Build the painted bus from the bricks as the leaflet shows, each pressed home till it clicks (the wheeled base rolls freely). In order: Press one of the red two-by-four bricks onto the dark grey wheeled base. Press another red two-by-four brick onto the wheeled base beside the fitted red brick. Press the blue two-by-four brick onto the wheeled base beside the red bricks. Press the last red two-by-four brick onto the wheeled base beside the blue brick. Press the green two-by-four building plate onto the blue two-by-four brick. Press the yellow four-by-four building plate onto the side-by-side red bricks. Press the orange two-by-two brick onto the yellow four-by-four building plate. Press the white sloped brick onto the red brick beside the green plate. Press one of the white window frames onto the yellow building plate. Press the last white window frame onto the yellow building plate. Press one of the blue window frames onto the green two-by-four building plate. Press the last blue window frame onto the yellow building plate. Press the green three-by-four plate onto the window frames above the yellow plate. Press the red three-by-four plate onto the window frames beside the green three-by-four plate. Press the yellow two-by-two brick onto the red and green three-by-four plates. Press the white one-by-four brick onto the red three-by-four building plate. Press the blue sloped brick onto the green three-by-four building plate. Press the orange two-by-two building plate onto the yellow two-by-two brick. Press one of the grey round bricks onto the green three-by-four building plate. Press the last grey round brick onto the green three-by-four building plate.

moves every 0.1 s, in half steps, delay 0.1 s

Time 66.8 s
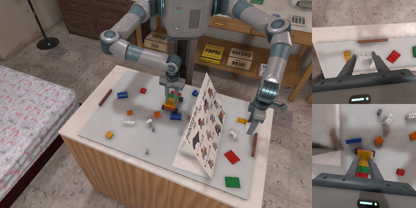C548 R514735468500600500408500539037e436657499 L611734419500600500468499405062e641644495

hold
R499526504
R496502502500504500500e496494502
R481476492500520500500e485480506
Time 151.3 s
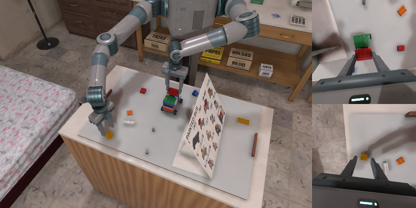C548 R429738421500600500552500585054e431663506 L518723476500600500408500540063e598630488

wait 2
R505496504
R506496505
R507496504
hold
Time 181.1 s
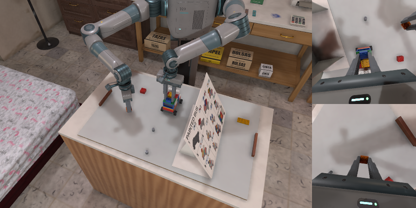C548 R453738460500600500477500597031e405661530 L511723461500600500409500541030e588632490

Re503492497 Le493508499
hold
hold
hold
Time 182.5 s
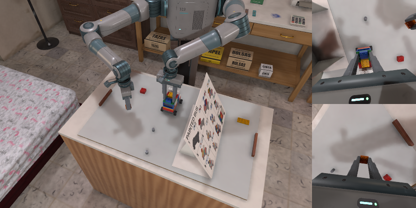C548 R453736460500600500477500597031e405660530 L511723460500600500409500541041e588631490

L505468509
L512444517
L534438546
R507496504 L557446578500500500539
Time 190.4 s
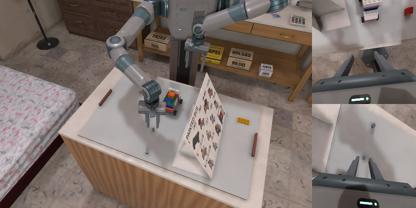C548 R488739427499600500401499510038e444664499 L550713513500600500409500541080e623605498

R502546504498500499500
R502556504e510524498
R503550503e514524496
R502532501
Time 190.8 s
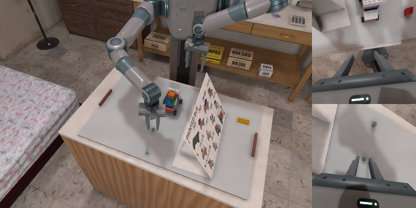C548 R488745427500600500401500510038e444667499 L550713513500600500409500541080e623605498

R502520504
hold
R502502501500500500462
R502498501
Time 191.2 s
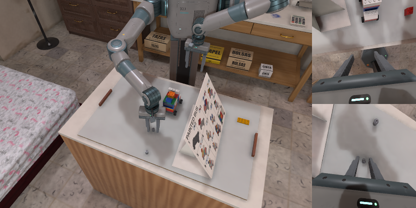C548 R488749427500600500401500510036e444668500 L550713513500600500409500541080e622605498

hold
hold
R500494503500498500500
R502472504500492500500
R503446505500482500500
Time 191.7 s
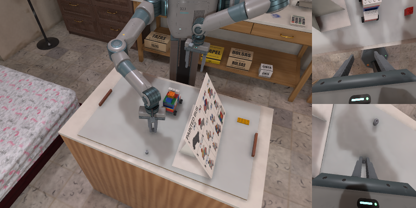C548 R488749427500600500400500510015e444668500 L550713513500600500409500541080e622605498

R514418514500462500500
R527400530500444500500
R544394544500430500500
R556398558502424501500
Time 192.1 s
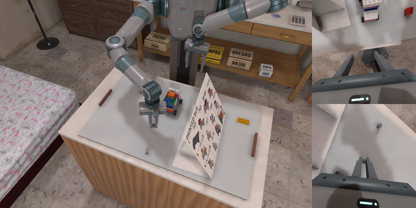C548 R490736429500600499401500488015e442660500 L550713513500600500409500541080e622605498

R568410569502422501500
R574418576502422501500
R579428583502420501500
R581434584502420501500
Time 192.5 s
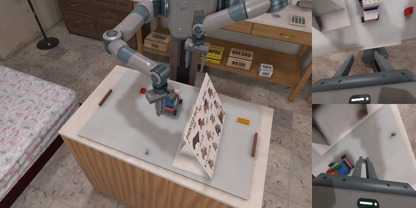C548 R501722440500600499415499447015e441653500 L550713513500600500409500541080e622605498

R581444582503420500500
R574458576503424500500
R557486557501438498500
R535512536501456498500
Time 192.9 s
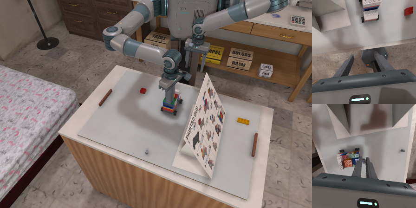C548 R513714452500600499446499416015e443650499 L550713513500600500409500541080e622605498

R516520518501474498500
hold
hold
hold
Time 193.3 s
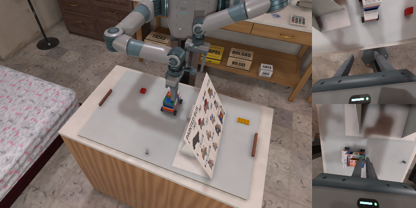C548 R516716455500600500459500409015e444652499 L550713513500600500409500541080e622605498

hold
R503514503
R504528501499500502500
R503532503
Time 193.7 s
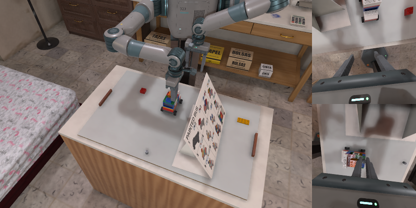C548 R517718455500600500459500409015e444653499 L550713513500600500409500541080e622605498

R500524503
R499516504
R499512504
hold
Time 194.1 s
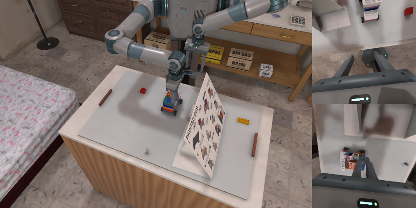C548 R517722455500600500459500409015e444655499 L550713513500600500409500541080e622605498

R500504503
R500504503
R502506501
R502506501
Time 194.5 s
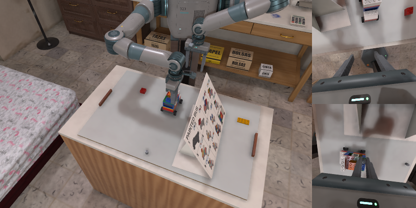C548 R517723455500600499459499409015e444655499 L550713513500600500409500541080e622605498

hold
hold
hold
hold
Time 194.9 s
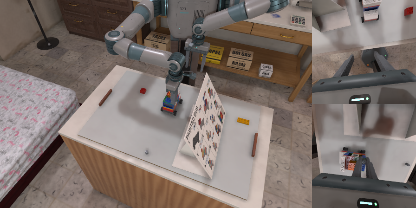C548 R516723455500600500459499409015e444656499 L550713513500600500409500541080e622605498

hold
R502504501
R502508501
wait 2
R502502501
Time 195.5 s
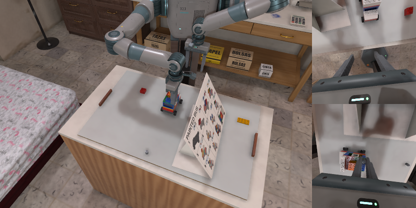C548 R516723455500600500459499409015e444656499 L550713513500600500409500541080e622605498

R502498501500500500511
hold
hold
R502494504
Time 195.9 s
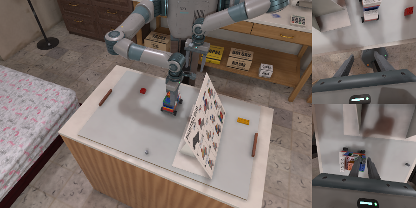C548 R517724455500600500459500409026e444656499 L550713513500600500409500541080e623605498

R502490504
R500470503e503480500
R491450498
R459448490500504500500
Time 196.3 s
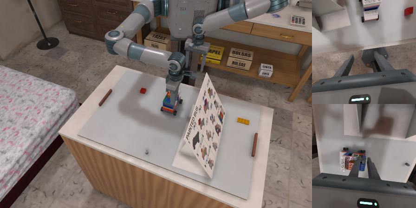C548 R517721455500600499459499409026e444653499 L550713513500600500409500541080e623605498

R420460481500510500500
R389482474500516500500
R375502470500522500500
R370516469500528500500
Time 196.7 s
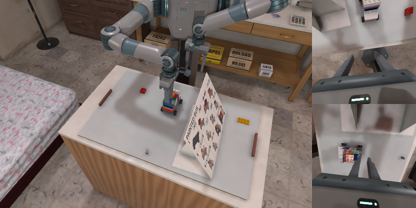C548 R504716452500600499454499411026e435651504 L550713513500600500409500541080e623605498

R372524467500534500500
R372526467500540500500
R372528467500544500500
R369528467499546502500
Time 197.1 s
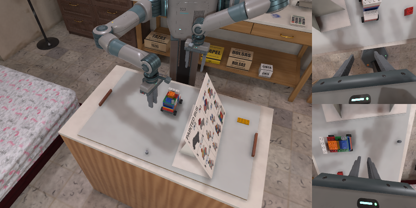C548 R483720446500600500438500421026e425654510 L550713513500600500409500541080e623605498

R369528467499548502500e463508526
R370528469499548502500e471508523
R372528467499548502500
R372528467499546502500
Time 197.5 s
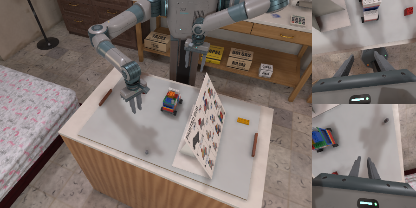C548 R462724441500600500420500440026e419656515 L550713513500600500409500541080e623605498

R372528467499546502500
R372526467499542502500
R372526467499540502500
R378526469499534502500
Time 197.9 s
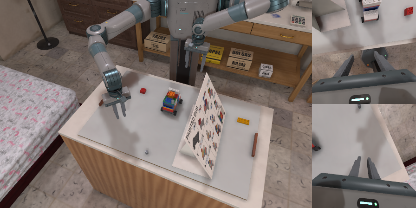C548 R441729435500600500407500462026e417658517 L550713513500600500409500541080e623605498

R386524471499528502500
R407520478499522502500
R429514483499514502500
R456508490499508502500
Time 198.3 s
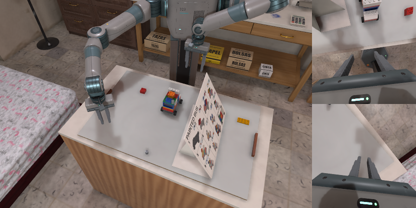C548 R423734430501600500403501477026e419660515 L550713513500600500409500541080e623605498

hold
hold
hold
hold
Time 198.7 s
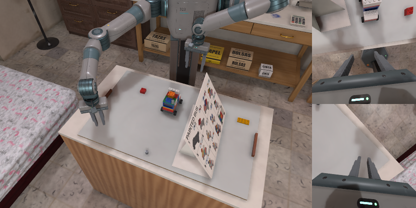C548 R419735429500600500402500480026e420661515 L550713513500600500409500541080e623605498

hold
hold
R503496503
R505494504
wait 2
R503496503
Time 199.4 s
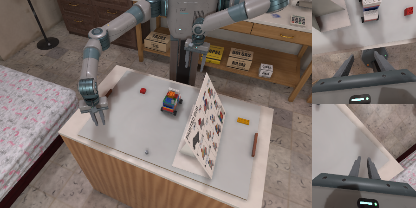C548 R419734429500600500402500480026e419661515 L550713513500600500409500541080e623605498

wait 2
B502503505
B506510519
B512520537
B516528550
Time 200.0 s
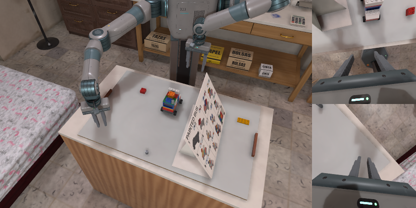C548 R428735423501600499403501476026e430661505 L555713512501600499407501537080e634605500

B518531555
R506496502 B517529551
B513522540
B506512522
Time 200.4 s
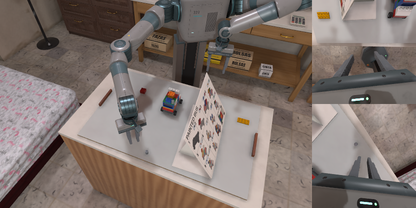C548 R475734397499600500408500461026e459661481 L587714505499600500402499522080e662605507

hold
hold
hold
hold
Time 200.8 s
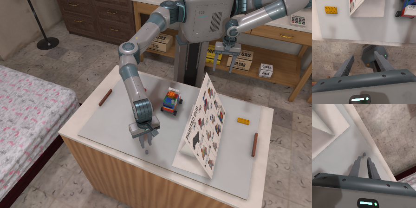C548 R479734396500600500409500459026e461661480 L588713507500600499402500520080e663605508

hold
hold
hold
hold
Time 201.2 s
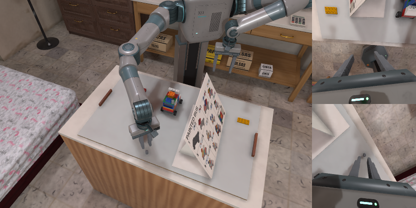C548 R481734395500600500409500459026e462661479 L590713506500600500402500520080e664605508

hold
hold
hold
hold
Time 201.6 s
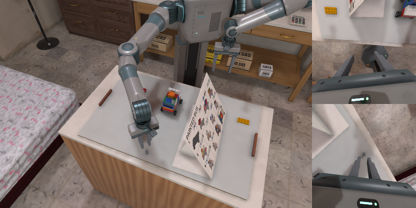C548 R479735396500600500409500459026e461661479 L589713506500600500402500520080e664605508

hold
R502512504500500500513
R500524503
R500526503
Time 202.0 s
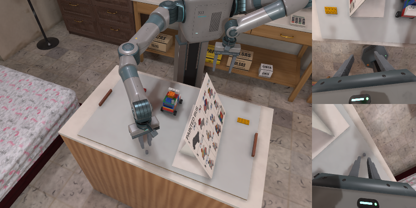C548 R480735396500600500409500459039e462662479 L589713506500600500402500520080e664605508

hold
hold
R502498504
hold
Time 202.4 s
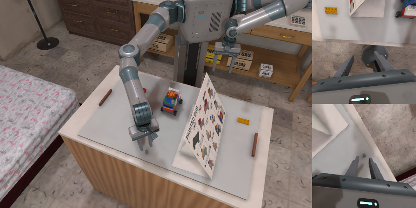C548 R480738396500600500409500459039e462663479 L589713506500600500402500520080e664605508

hold
hold
hold
R503522503
R503546503
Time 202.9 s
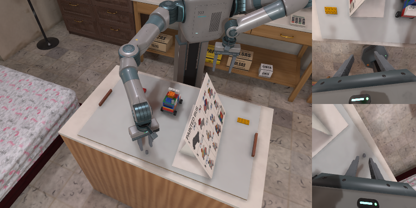C548 R480739396500600500409500459039e462663479 L589713506500600500402500520080e664605508

R502556504
R500548503
R500532503
R500518503
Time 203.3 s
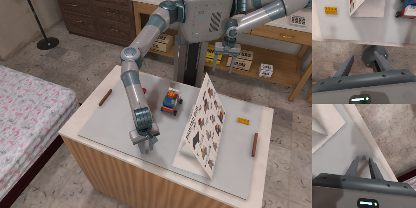C548 R480748396500600500409500459039e464667479 L589713506500600500402500520080e664605508

hold
hold
hold
R502498504499500502462
hold
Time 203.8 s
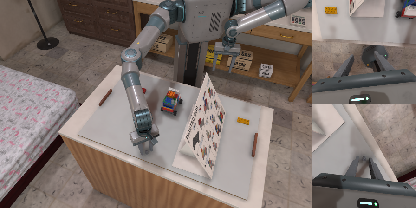C548 R480749396500600500409500459039e464668479 L589713506500600500402500520080e664605508

hold
R502496504500500500500
R502492504
R502472507
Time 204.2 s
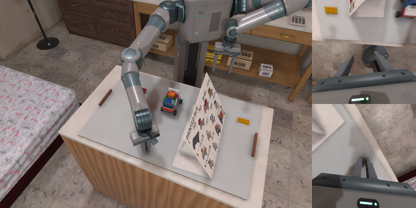C548 R480749396500600500409500459015e464668479 L589713506500600500402500520080e664605508

R506448515500498500500
R514428540500492500500
R524418569500486500500
R534422595501478498500
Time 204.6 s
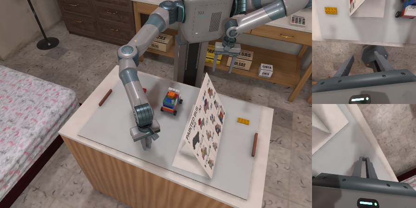C548 R481740400499600499410499456015e457663482 L589713506500600500402500520080e664605508

R539428610501470498500
R543436618503464500500
R543440621503458500500
R543442624503454500500
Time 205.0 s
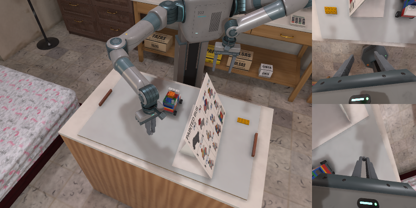C548 R488729417499600499420499440015e444658491 L589713506500600500402500520080e664605508

R543444624503450500500
R543444624503450500500
R545446625503452500500e465476536
R545446625503456500500
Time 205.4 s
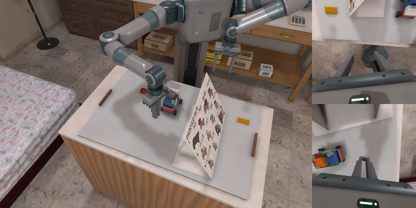C548 R494720436499600499439499421015e436655499 L589713506500600500402500520080e664605508

R543450624503460500500
R543456621503466500500
R539470610503474500500
R530494584503482500500
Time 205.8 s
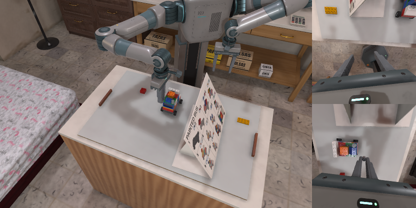C548 R501714455499600499455499410015e431652503 L589713506500600500402500520080e664606508

R519516552
R511520527
hold
R503504505
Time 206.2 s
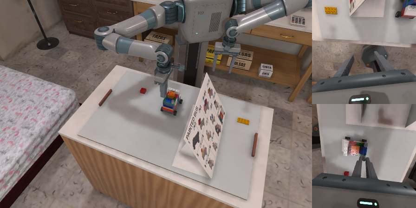C548 R503716461500600500459500409015e430653504 L589713506500600500402500520080e664606508

hold
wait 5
R499498502
hold
hold
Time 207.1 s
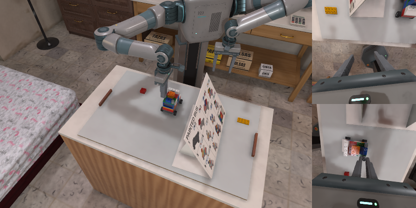C548 R503716462500600500459500409015e430653505 L589713506500600500402500520080e664606508

hold
hold
R503514503
R503528503
R503530503
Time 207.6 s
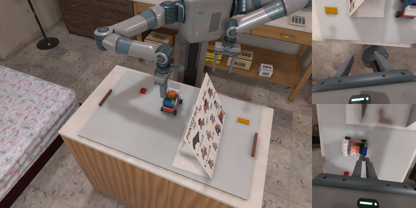C548 R503717461500600500459500409015e430654505 L589713506500600500402500520080e664606508

R504524501
R504516501
R504512501
R503508503
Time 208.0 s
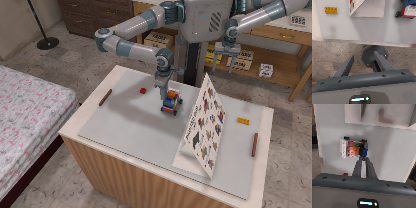C548 R503722461500600500459500409015e430656504 L589713506500600500402500520080e664606508

R504504501
R503504503
R502506501
R500506503
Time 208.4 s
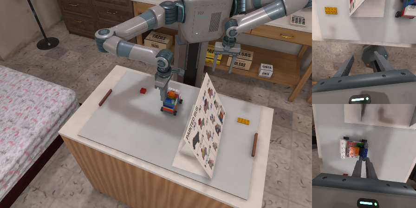C548 R503723461499600500459500409015e430656504 L589713506500600500402500520080e664606508

hold
hold
hold
R503504503
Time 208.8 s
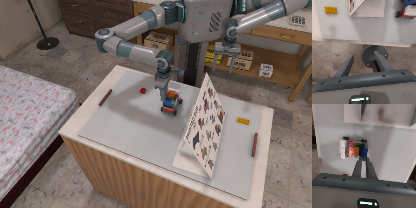C548 R503723461500600500459500409015e430656504 L589713506500600500402500520080e664606508

R503508503
hold
hold
R502504501
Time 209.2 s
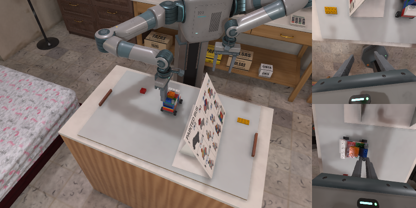C548 R503723461500600500459500409015e430656504 L589713506500600500402500520080e664606508

R502500501500500500511
R502498501
hold
hold
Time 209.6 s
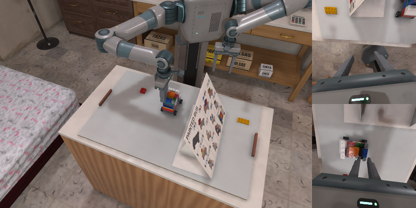C548 R503724461500600500459500409026e430657504 L589713506500600500402500520080e664606508

R502490504
R502470504e501486498
R500442503e501474498
R495408503500504500500e503462500
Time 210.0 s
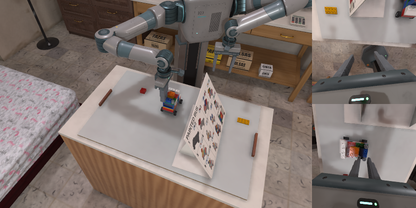C548 R503721461500600500459500409026e430655504 L589713506500600500402500520080e664605508

R486384504500506500540e499454504
R470374509500510500540
R451376512500512500537
R429396517500514500500
